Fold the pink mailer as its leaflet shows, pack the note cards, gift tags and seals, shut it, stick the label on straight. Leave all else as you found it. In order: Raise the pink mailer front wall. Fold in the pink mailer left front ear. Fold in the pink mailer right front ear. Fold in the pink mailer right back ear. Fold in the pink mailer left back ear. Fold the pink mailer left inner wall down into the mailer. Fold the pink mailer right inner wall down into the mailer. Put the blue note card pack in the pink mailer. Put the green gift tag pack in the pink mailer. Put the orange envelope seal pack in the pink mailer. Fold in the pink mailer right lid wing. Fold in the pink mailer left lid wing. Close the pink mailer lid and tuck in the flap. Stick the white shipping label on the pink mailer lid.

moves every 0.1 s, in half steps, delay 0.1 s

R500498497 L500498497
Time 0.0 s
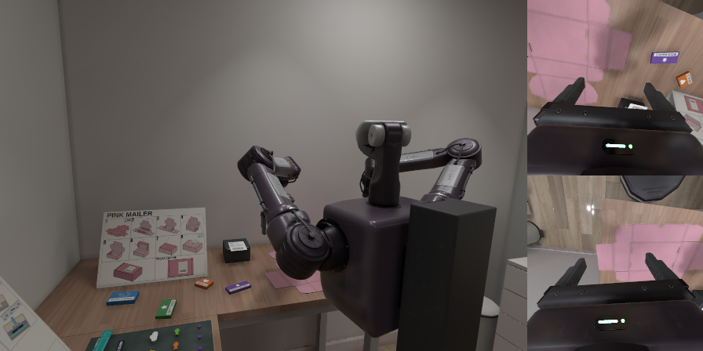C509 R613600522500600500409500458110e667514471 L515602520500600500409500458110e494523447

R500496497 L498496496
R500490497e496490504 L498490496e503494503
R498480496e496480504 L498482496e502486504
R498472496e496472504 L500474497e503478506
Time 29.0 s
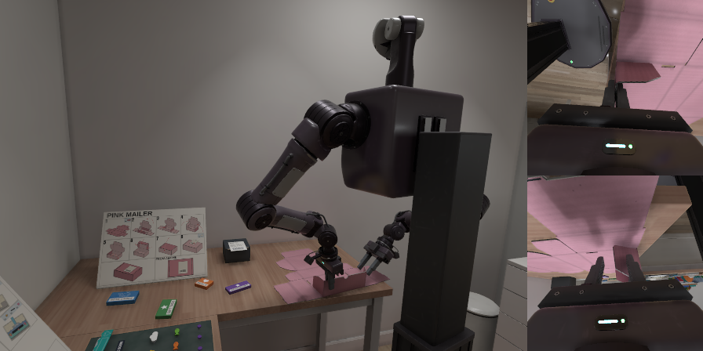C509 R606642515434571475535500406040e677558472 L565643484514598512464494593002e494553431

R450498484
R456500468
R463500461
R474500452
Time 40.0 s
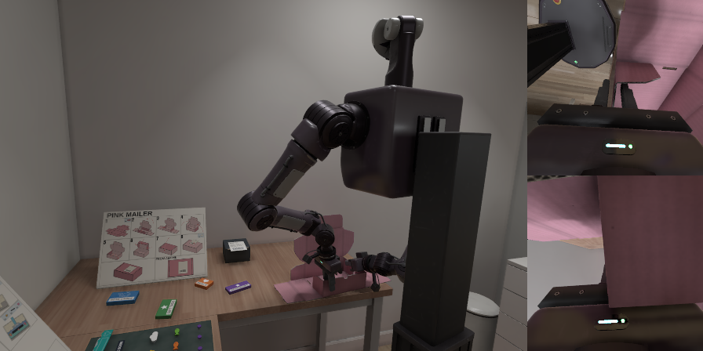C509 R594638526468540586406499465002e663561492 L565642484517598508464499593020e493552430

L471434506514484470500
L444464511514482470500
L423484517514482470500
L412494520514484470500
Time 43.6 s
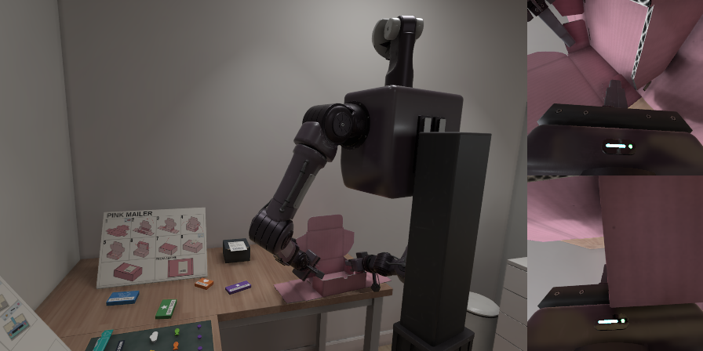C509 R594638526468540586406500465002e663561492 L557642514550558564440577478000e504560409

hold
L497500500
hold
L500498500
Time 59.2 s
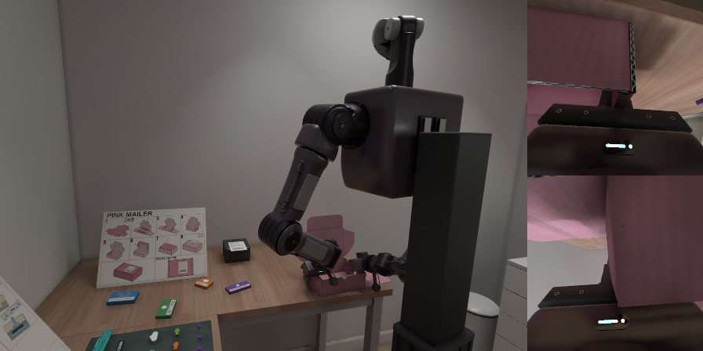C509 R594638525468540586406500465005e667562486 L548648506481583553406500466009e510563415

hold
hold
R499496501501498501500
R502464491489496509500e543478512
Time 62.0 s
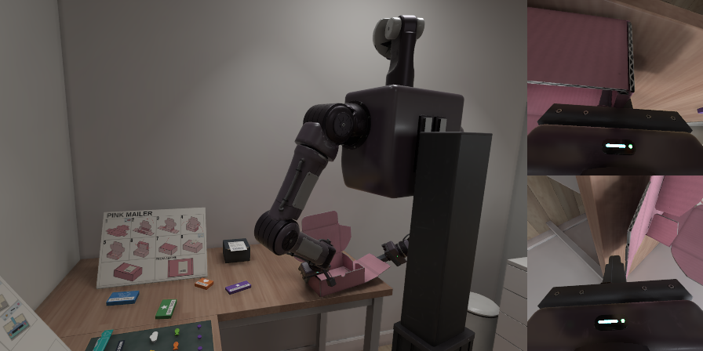C509 R624641532426560530433430475000e697528503 L547648505487582556407509465009e507561411

R457454488480484519540 L504502501497500516500
R454458485480484517540 L503500500499500510500
R452464484484484512540
R454478482490490508540
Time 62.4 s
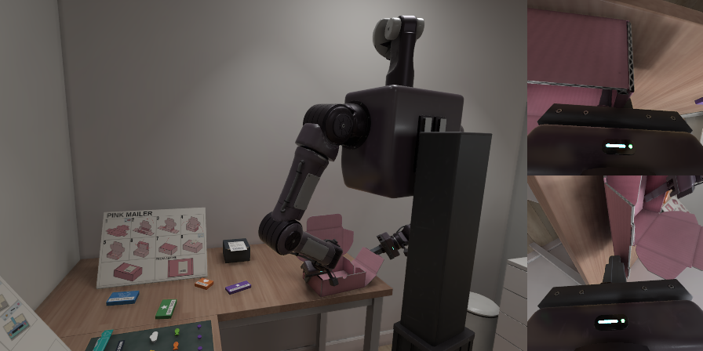C509 R615632530416553512445419480000e698523506 L548648506480583553406500465009e510563415

R457492482497496503540
R459502482500500500533
R459508482
R457508482
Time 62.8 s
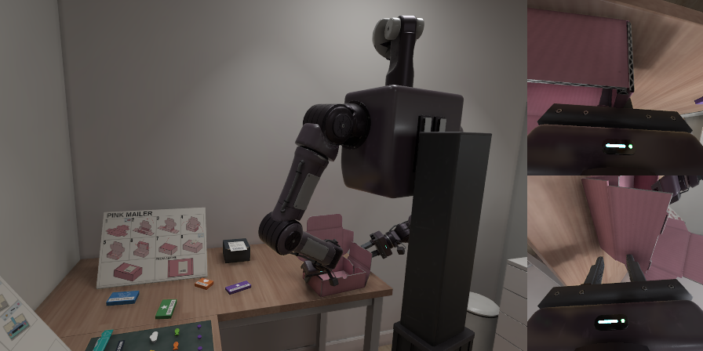C509 R605631527415552508448417481045e697525507 L548648506480582553406500465009e510563415

R457504482501500499500
R455496481504502493500e488508511
R457490482508504485500
R467494486512504478500
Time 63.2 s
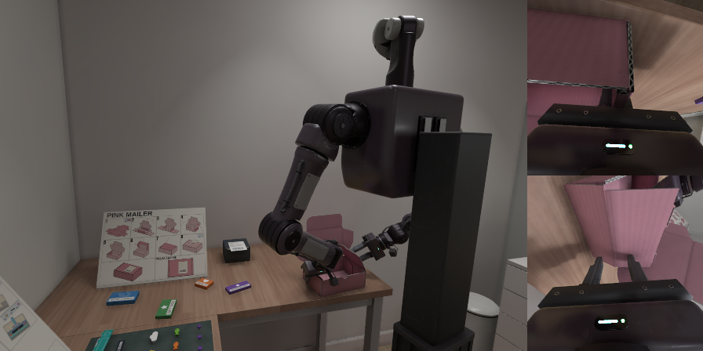C509 R596631523417555510444420480045e694528508 L548648506481582553406500465009e510563415

R480500490516504474500
R488506492516504471500
R493508493517504469500
R494510495518504471500
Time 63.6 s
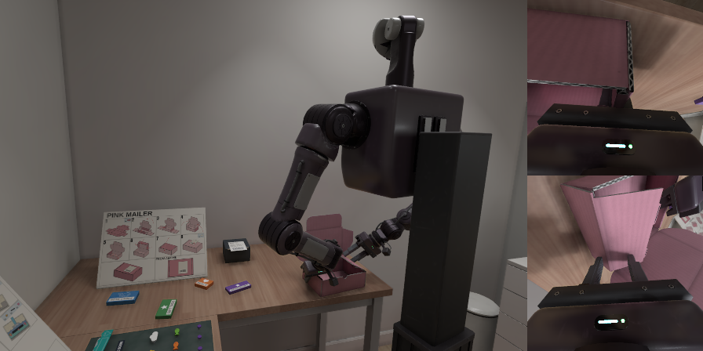C509 R593632522430569520429435474045e693528509 L548648506480582553406500465009e510563415

R497510494518504471500
R500512497518504468500
R501514499518504468500
R504512498518502471500
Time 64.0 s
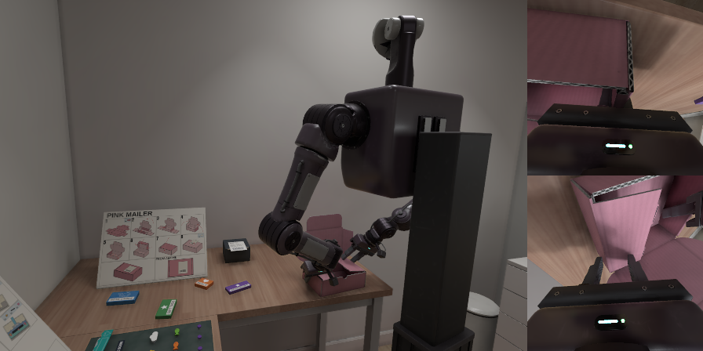C509 R592634522448579532415457468045e690532509 L548648506480583553406500465009e510563415

R506512500518502471500
R506512500518502471500e468532503
R506510500518502471500e461534505
R506508500520502469500
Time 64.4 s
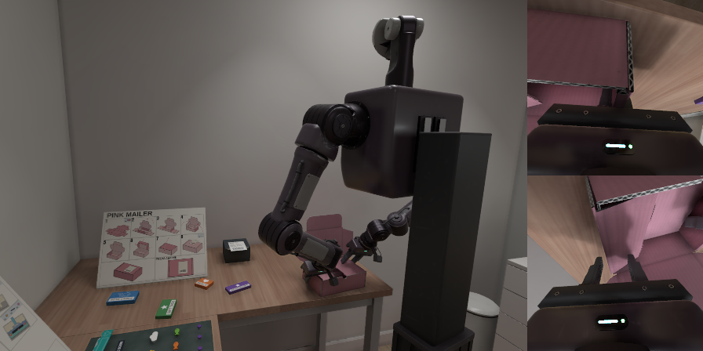C509 R593636522466583545408481465045e684539509 L548648506480583553406500465009e510563415

R508512500518500471500
R506520500510500482500
R501528499
R498532496
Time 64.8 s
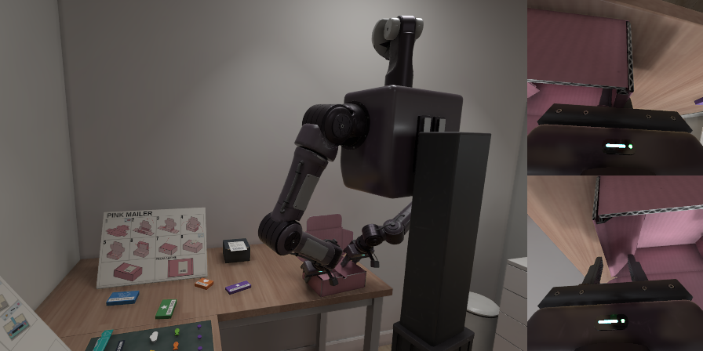C509 R593640522480582554406500465045e675547509 L548648506481583553406500465009e510563415

R497532494
R496528496
R493522496
R497512497
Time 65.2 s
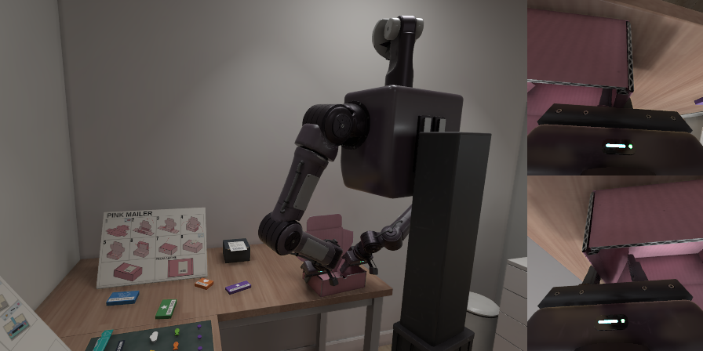C509 R592646522480582554406500465045e673549507 L548648506480583553406500465009e510563415

hold
R501500499
hold
R501500499500500500495
R503502500501500499500
R507502501501500496484
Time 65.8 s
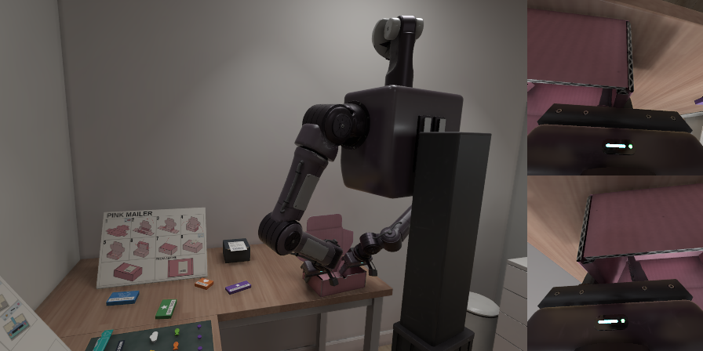C509 R592647522480582554406500465045e672550507 L548648506480583553406500465009e510563415

R507500501503500494500
R504498501501500496490
R507500501500500497490
R511502502501500499490
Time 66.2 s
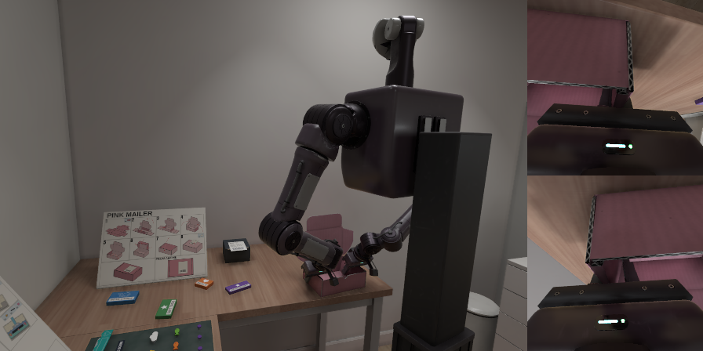C509 R593647522481582554406501465025e672550507 L548648506481583553406500465009e510563415

R513502504500500500490
R513502504499500501490
R513500504499500501490
R510500504501500501490
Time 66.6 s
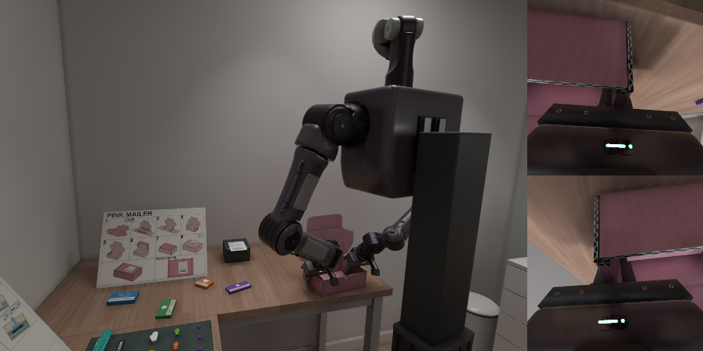C509 R595647522477582552406495465018e676548506 L548648506481583553406501465009e510563415

R509500502500500500491 L496500499
R506500503501498499492
R506500503501498496492
R504500501501500496500e495498509
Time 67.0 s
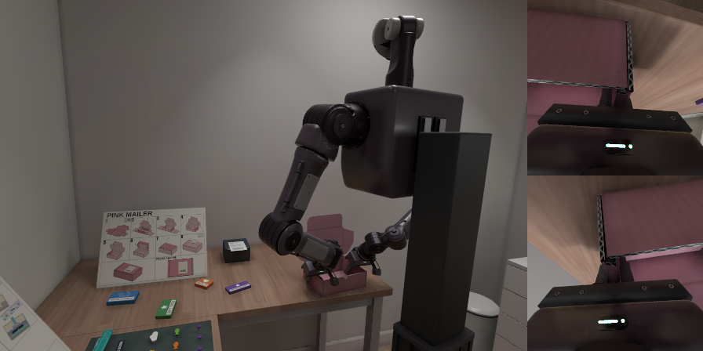C509 R595647523475582552407493465014e677547506 L548648506481582553406501465009e510563415

hold
hold
R504500501501500496510
R504500501501500496505
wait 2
